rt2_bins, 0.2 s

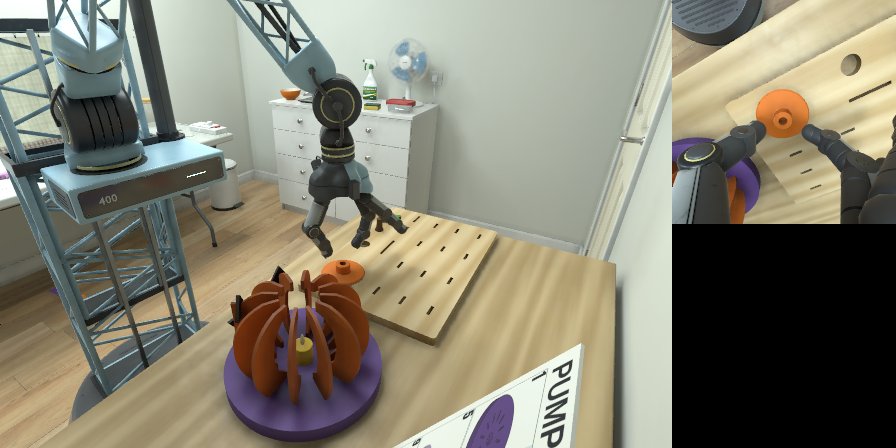R 586 220 90, 1 3 -100, 36 93 3, 44, tips 0 -34 176, 30 124 157, 0 33 178, -30 124 157. Camera 1031 -283 475, -60 66 -46, 74 67 -1

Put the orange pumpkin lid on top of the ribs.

0 130 127 119 128 128 128 181 128 128 128 128 128 128 128 128 128 128 128 128
